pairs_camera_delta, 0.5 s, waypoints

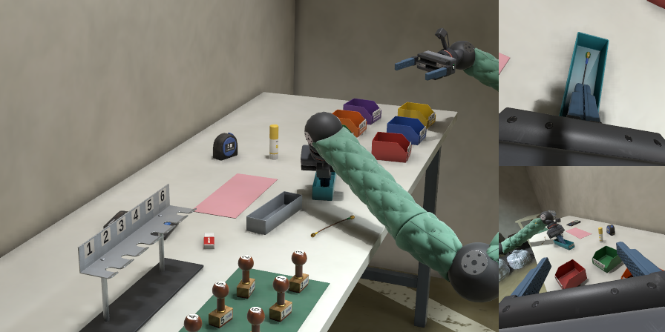R 478 -277 2392, -80 29 -52, -59 -32 74, 110. L 192 37 2081, 9 57 81, 99 6 -15, 0. Camera 746, 0 -94 -33

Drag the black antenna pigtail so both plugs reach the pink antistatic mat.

R: position x=+0 y=+0 z=+0 rotation rx=+0.1 ry=+0.0 rz=+0.0 | L: position x=-12 y=-74 z=-29 rotation rx=+0.0 ry=-0.1 rz=+0.0 grip=-1
